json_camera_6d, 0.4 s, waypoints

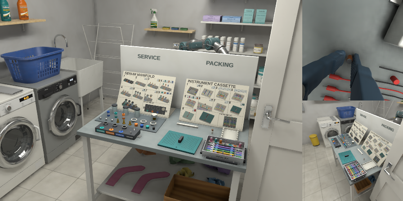R 664 14 2081, -1 93 36, -94 -13 32, 19. Base. Camera 786, 2 -93 -37
{"arm": {"position": [0.664, 0.014, 2.081], "rotation": [-0.348, 0.336, -0.875, -0.937, -0.134, 0.321], "gripper": 0.019}, "base": [0.000, 0.000, 0.000]}

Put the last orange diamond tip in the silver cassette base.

{"arm": {"position": [0.664, 0.013, 2.081], "rotation": [-0.348, 0.335, -0.876, -0.937, -0.133, 0.322], "gripper": 0.011}, "base": [0.000, 0.000, -0.001]}
